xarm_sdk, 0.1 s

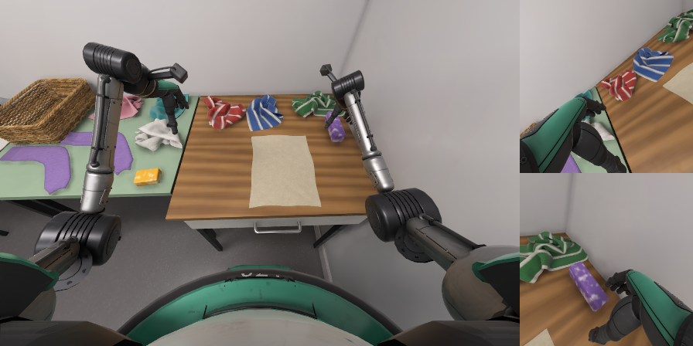R 638 -295 916, 17 8 -98, 47 -89 0, 82, tips 15 -1 125, 21 96 126, 4 95 125, -12 96 122, -28 97 106. L 544 244 1008, 0 0 -100, -100 0 0, 96, tips 15 12 123, 21 -106 124, 4 -106 125, -13 -107 122, -28 -104 102. Base. Head 0 52. Camera 104 0 1346, 57 0 -82, 0 -100 0
right.set_servo_cartesian([638.2, -295.3, 916.3, 179.8, -10.8, 27.8])
right.set_gripper_position(725)
right.move_thumb(15.1, -1.5, 124.7)
right.move_index(21.0, 95.5, 125.5)
right.move_middle(4.0, 95.4, 125.3)
right.move_ring(-12.4, 96.1, 121.6)
right.move_little(-27.6, 96.5, 106.3)
left.set_servo_cartesian([544.1, 243.7, 1007.8, 179.9, 0.0, -90.0])
left.set_gripper_position(850)
left.move_thumb(15.0, 12.0, 123.1)
left.move_index(21.1, -105.7, 124.2)
left.move_middle(4.0, -106.2, 125.3)
left.move_ring(-12.6, -106.9, 121.5)
left.move_little(-28.2, -104.4, 102.2)
base.move(0.0, 0.0, 0.0)
head.move(0.0, 51.5)

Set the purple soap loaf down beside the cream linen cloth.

right.set_servo_cartesian([656.0, -305.2, 912.6, 179.7, -12.3, 19.3])
right.set_gripper_position(724)
right.move_thumb(15.2, -1.7, 124.6)
right.move_index(21.0, 95.6, 125.5)
right.move_middle(4.0, 95.6, 125.3)
right.move_ring(-12.5, 95.9, 121.7)
right.move_little(-27.4, 95.6, 106.4)
left.set_servo_cartesian([544.3, 243.6, 1007.9, 179.9, 0.0, -90.0])
base.move(-0.1, 0.0, 0.0)
